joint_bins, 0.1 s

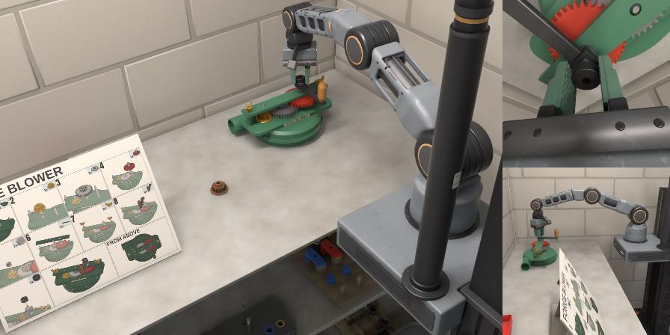R joints 5 62 44 0 75 -149, 683 -60 161, 0 0 -100, 59 81 0, 28. Torso joints 583. Base. Camera -552 787 1015, 69 -37 -62, -52 -85 -7

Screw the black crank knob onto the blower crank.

128 129 126 128 129 128 0 128 128 128 128
